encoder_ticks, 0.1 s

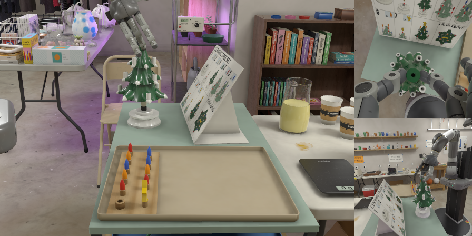R joints -36 8 -11 100 -35 62 116, 612 182 305, 43 -10 -90, -15 -99 4, 19, tips 0 -22 175, 30 95 176, 0 20 178, -30 95 176. Torso joints 674. Base. Camera 193 -1164 555, 36 86 -36, 93 -38 2
1642,2144,1924,3181,1653,2749,3363,19,0,-22,175,30,95,176,0,20,178,-30,95,176,674,0,0,2048

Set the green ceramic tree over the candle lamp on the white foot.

1643,2153,1925,3210,1659,2710,3386,4,0,-11,171,30,95,177,0,2,170,-30,95,177,674,0,0,2048
